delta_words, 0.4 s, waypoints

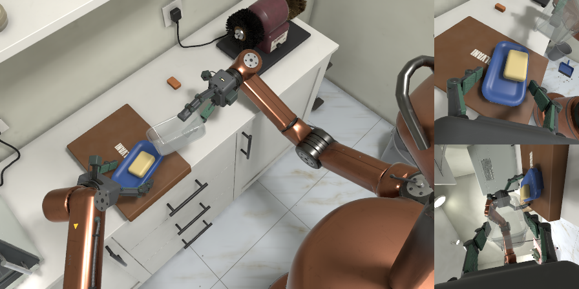R -104 843 540, -66 6 -75, 0 100 9, 89. L -271 952 435, 33 72 61, 88 1 -48, 118. Camera 1809, -2 87 49, 100 2 0

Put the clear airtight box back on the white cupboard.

R right 27 down 36 away 36 tipaway 30 cw 4 tipleft 15 close 17 L left 16 up 35 near 31
